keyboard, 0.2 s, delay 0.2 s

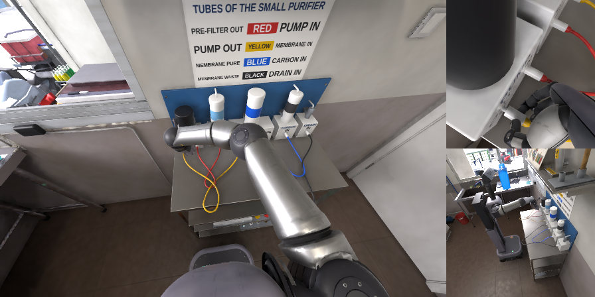R -195 572 443, -57 73 37, 81 58 10, 2, tips 15 28 90, 15 48 91, 6 38 53, -9 36 47. Base. Head -8 52. Camera 608, 0 79 62, 100 0 0

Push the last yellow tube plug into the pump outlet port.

> a1 f1 w3 e1 x2
